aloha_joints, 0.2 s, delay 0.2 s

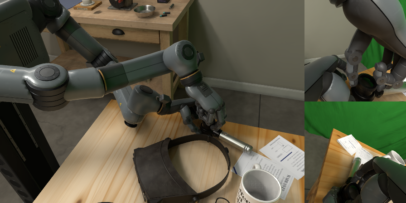R joints 80 -3 -70 40 39 -80 89, 703 104 52, -1 1 -100, 89 -45 -1, 35, tips 17 21 124, 26 73 125, 6 72 125, -13 40 66. L joints 30 21 -46 86 -25 -77 142, 691 114 18, 73 -23 -64, -35 -94 -6, 32, tips 16 -11 124, 26 -74 125, 6 -45 64, -14 -43 56. Torso joints 671. Camera 762 -458 587, -31 71 -63, 94 35 -6
[0.524, 0.359, -0.802, 1.496, -0.433, -1.341, 2.473, 0.33, 0.016, -0.011, 0.124, 0.026, -0.074, 0.125, 0.006, -0.045, 0.064, -0.014, -0.043, 0.056, 1.401, -0.047, -1.229, 0.698, 0.681, -1.397, 1.553, 0.36, 0.017, 0.021, 0.124, 0.026, 0.073, 0.125, 0.006, 0.072, 0.125, -0.013, 0.040, 0.066, 0.671]

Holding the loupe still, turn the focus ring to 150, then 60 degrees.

[0.524, 0.360, -0.802, 1.498, -0.433, -1.343, 2.471, 0.17, 0.019, -0.029, 0.122, 0.024, -0.056, 0.121, 0.006, -0.045, 0.064, -0.013, -0.043, 0.056, 1.348, 0.145, -1.260, 0.980, 0.713, -1.258, 1.344, 0.18, 0.019, 0.049, 0.116, 0.025, 0.059, 0.121, 0.006, 0.059, 0.120, -0.013, 0.040, 0.062, 0.670]
